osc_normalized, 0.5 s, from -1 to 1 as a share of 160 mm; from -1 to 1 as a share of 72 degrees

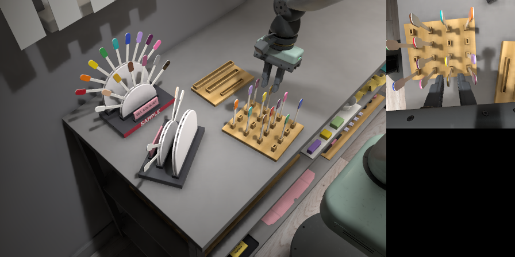R 397 77 126, -2 17 -98, 100 8 0, 22. Camera 21 716 793, 48 -44 -76, -71 -70 -4

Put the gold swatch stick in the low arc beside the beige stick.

[0.001, 0.000, -0.094, 0.000, 0.000, 0.000, 1.00]
